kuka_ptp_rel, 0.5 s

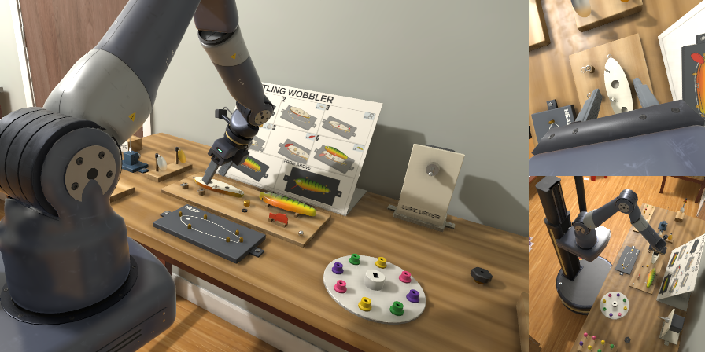R joints -10 51 84 37 51 67, 517 188 50, -7 46 -89, 99 15 0, 60. Torso joints 477. Base. Camera -111 -426 421, 75 54 -38, 61 -79 9

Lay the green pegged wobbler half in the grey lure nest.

PTP_REL {A1 0.14, A2 1.20, A3 0.21, A4 0.67, A5 -1.07, A6 -1.19}
SET_base({forward 0.0, left 0.1, turn_left 0.04})
